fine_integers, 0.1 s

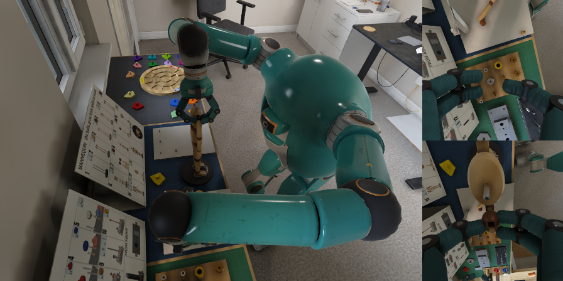R 434 12 328, -2 15 -99, -98 20 5, 10, tips 0 -16 129, 12 12 131, -12 11 131. L 559 302 252, -13 -19 -97, -87 49 2, 23, tips 0 21 129, 12 -19 130, -12 -19 131. Base. Camera 606 513 822, -27 -62 -73, -93 35 4
43356,1191,32822,-19255,23681,2008,1012,0,-1567,12932,1151,1172,13073,-1152,1139,13080,55872,30205,25246,14750,-25305,1460,2289,0,2060,12930,1151,-1938,13013,-1152,-1940,13060,0,0,0

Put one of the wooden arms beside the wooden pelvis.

43355,1191,31722,-19256,23682,2016,0,0,-498,12337,1151,268,12621,-1151,40,12387,55871,30201,25244,14749,-25305,1459,2278,0,2053,12932,1152,-1942,13005,-1152,-2013,13019,14,5,-1
